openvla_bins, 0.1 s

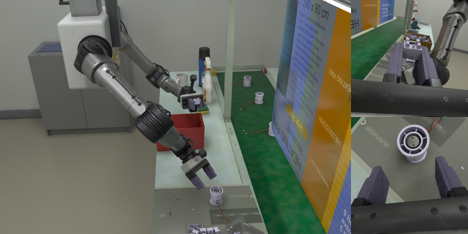R 121 251 1416, 60 79 -12, -63 37 -68, 72. L 89 -51 1505, 21 26 -94, -97 14 -18, 21. Base. Camera 1712, -4 -88 -47

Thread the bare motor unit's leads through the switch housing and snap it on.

129 130 127 129 131 128 195 128 132 126 128 128 128 0 128 128 128
